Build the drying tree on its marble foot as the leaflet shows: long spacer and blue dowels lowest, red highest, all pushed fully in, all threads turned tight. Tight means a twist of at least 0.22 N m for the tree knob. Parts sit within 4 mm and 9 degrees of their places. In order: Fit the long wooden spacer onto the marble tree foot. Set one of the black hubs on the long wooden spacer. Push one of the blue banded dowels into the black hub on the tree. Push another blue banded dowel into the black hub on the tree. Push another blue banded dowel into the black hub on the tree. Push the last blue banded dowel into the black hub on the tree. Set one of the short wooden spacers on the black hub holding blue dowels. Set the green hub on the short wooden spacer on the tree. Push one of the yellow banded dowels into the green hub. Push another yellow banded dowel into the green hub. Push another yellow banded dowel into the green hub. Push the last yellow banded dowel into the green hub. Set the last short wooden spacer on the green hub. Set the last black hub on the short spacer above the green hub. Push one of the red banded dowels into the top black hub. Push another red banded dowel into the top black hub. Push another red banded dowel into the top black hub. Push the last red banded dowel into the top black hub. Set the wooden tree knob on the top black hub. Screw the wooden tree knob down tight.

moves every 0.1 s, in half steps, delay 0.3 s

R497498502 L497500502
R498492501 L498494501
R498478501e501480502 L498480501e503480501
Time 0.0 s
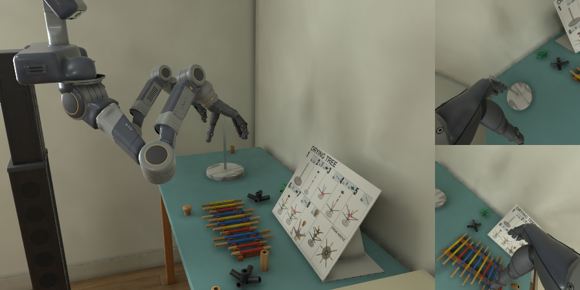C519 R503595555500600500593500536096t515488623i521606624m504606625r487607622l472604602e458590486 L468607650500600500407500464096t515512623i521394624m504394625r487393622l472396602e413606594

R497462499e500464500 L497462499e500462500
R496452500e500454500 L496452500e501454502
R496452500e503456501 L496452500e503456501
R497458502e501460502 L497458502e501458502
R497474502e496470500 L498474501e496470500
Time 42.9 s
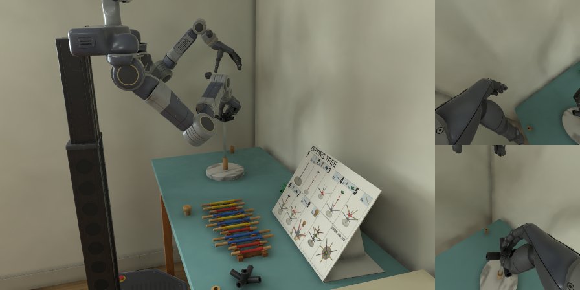C519 R503606674470588537576499565017t515531624i524563625m506564625r490543556l478541551e481592567 L508561720507600496402506480096t515512623i521394624m504394625r487393622l472396602e424565732

R498560497
R498572497499500498500
R498580497
R498580497501500497500
R498580497
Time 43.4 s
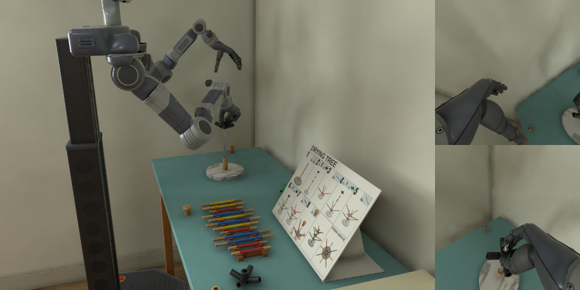C519 R503615674470588537576499565017t515531624i524564625m506564625r490543556l478541551e479595565 L508561720507600496402506480096t515512623i521394624m504394625r487393622l472396602e424565732

R497580499499502498500e483514499
R497574499
R498562497501500497500
R496548498501500497500
R496538498
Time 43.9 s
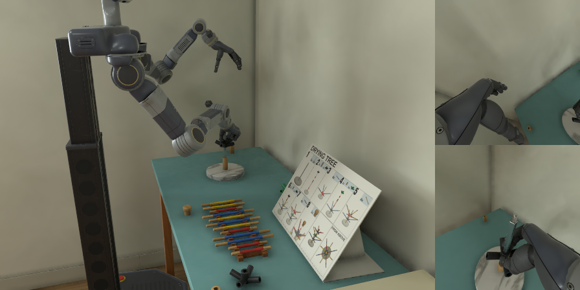C519 R503639674471589536576498565017t515531624i524563625m506564625r490543556l478541551e472601564 L508561720507600496402506480096t515512623i521394624m504394625r487393622l472396602e424565732

R499524498
R499512498
R499504498
R498502497
hold
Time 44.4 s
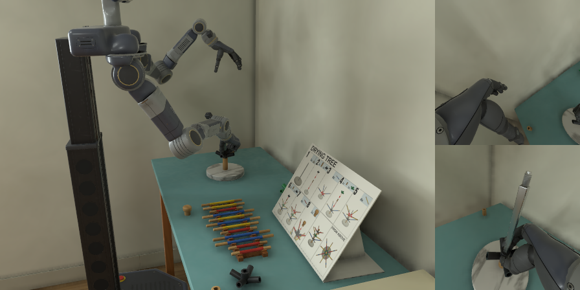C519 R503650674472589536576497565017t515531624i524563625m506564625r490543556l478541551e469603565 L508561720507600496402506480096t515512623i521394624m504394625r487393622l472396602e424565732

hold
Rt501508498i499496499m500496498
Rt500503500i500499500m500499500
Rt500499500i500501500m500501500
Rt500498500i500502500m500502500
Rt500497500i500503500m500504500
Rt500496500i500504500m500505500
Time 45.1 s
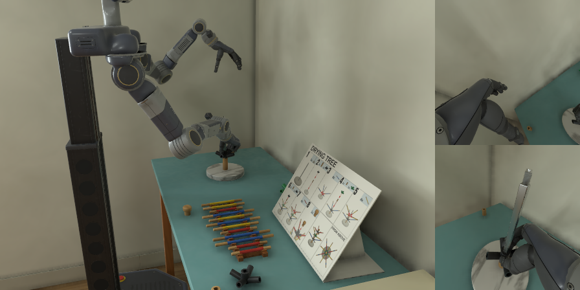C519 R503650674472589536576497565017t515531624i524564625m506564625r490543556l478541551e468603565 L508561720507600496402506480096t515512623i521394624m504394625r487393622l472396602e424565732

Rt500489499i500511500m500510500r500500503l500499502
Rt499488499i500513500m500507500r500499504l501498505
Ri499513500m500504500r500498507l500499504
Rt500498500i499509500r500499504
Rr500500503l500500502 L499502498
Rt500502501i500503501r500500502 L498524501498504501500
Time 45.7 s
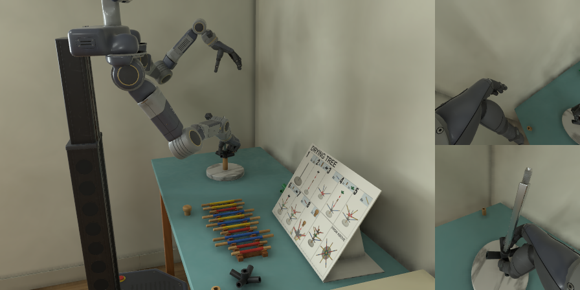C519 R503651674472589536576497565038t515520624i524573625m506574625r490542558l478540553e468603565 L508561720507600496402506480096t515512623i521394624m504394625r487393622l472396602e424565732

R501496497i500501501r500500502l501500502 L499552503496508505500
R511476487r500500502 L499574505494510506500
R526454477499498498500i501498500l500500502 L500584507494512506500
R553458475499494494500i501494500l500500501 L499590505494516509500e480544482
R579476480495492489500r500499501 L499594505492518510500e482538483
